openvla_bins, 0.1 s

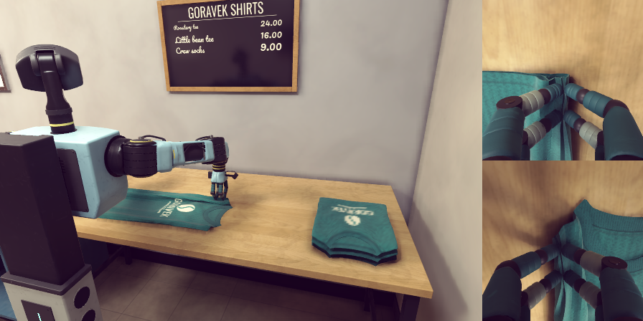R -100 174 1415, 1 97 26, -28 25 -93, 1, tips 18 -11 129, 19 6 128, -19 8 129, -19 -8 129. L -672 137 1569, 1 96 26, 28 -25 93, 0, tips 19 10 128, 19 -7 127, -19 -8 128, -19 8 128. Base. Camera 668, -3 -94 -34

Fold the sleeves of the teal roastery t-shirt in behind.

128 129 130 128 128 128 0 128 128 128 128 128 128 128 128 128 128 128 128 129 129 130 127 128 128 0 128 128 128 128 128 128 128 128 128 128 128 128 128 128 128
